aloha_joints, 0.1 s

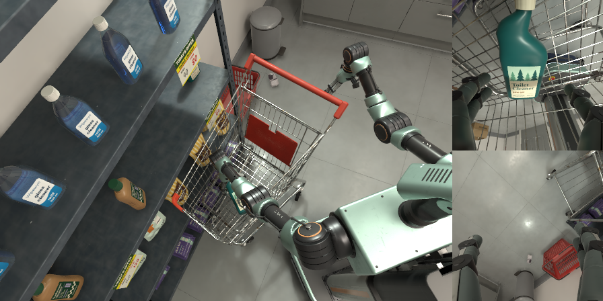R joints 55 0 57 0 -112 -90, 656 -237 860, 0 0 -100, 0 100 0, 126, tips 0 -75 146, 12 74 147, -12 74 147. L joints 40 16 30 14 -96 80, 484 374 604, -39 -12 -91, 10 -99 9, 104, tips 0 62 145, 12 -60 147, -12 -60 147. Torso joints 613. Camera 41 387 1987, 43 -2 -90, -33 -93 -13
[0.704, 0.274, 0.524, 0.241, -1.671, 1.401, 0.83, 0.000, 0.062, 0.145, 0.012, -0.060, 0.147, -0.012, -0.060, 0.147, 0.962, -0.001, 1.002, -0.002, -1.962, -1.571, 1.00, 0.000, -0.075, 0.146, 0.012, 0.074, 0.147, -0.012, 0.074, 0.147, 0.613]

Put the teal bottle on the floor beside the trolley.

[0.744, 0.271, 0.394, 0.238, -1.595, 1.364, 0.83, 0.000, 0.061, 0.145, 0.012, -0.060, 0.147, -0.012, -0.060, 0.147, 0.962, 0.000, 1.001, -0.001, -1.962, -1.571, 1.00, 0.000, -0.075, 0.146, 0.012, 0.074, 0.147, -0.012, 0.074, 0.147, 0.613]
